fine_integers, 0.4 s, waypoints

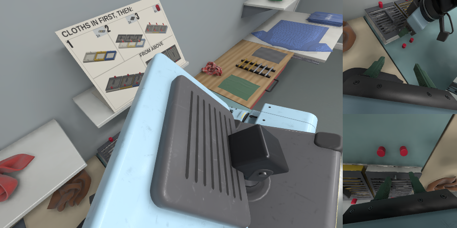R 533 71 83, 38 8 -92, -22 98 -1, 48. L 425 213 154, 40 -53 -75, -79 -61 1, 79. Base. Camera 130 160 821, 44 -48 -76, -80 -59 -9
53259,7076,8348,-3028,27265,508,4839,42521,21327,15411,24045,-11736,9012,7939,0,0,0

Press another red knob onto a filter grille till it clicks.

49450,8347,5807,-3103,27842,388,4839,42540,21328,15427,24045,-11736,9015,7939,-8,-1,0
